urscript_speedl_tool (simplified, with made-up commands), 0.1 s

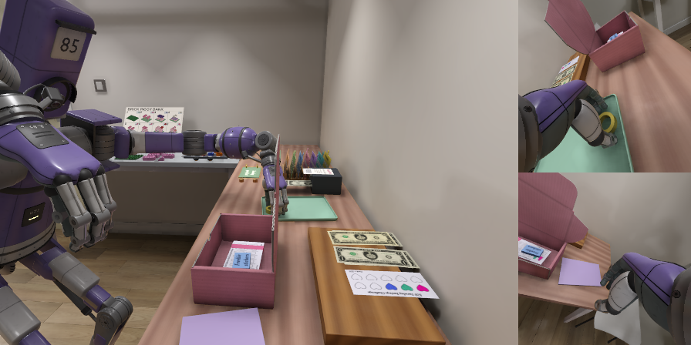R -223 170 317, 0 100 0, 94 0 -35, 30, tips 15 25 124, 21 69 125, 4 69 125, -12 70 122. L 40 372 833, 0 100 0, -25 0 97, 54, tips 15 -12 125, 21 -81 125, 4 -81 125, -13 -82 122. Base. Camera 1170, 0 29 96, 100 0 0

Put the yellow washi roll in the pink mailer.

right: speedl(in_tool([0.000, 0.000, 0.000, 0.00, 0.00, 0.00]), a=5)
right: rq_move(176)
right: set_thumb([0.000, 0.000, 0.000])
right: set_index([0.000, 0.000, 0.000])
right: set_middle([0.000, 0.000, 0.000])
right: set_ring([0.000, 0.000, 0.000])
left: speedl(in_tool([0.000, 0.000, 0.000, 0.00, 0.00, 0.00]), a=5)
left: rq_move(139)
left: set_thumb([0.000, -0.010, 0.000])
left: set_index([0.000, 0.010, 0.000])
left: set_middle([0.000, 0.010, 0.000])
left: set_ring([0.000, 0.012, 0.000])
set_base([0.000, 0.000, 0.00])
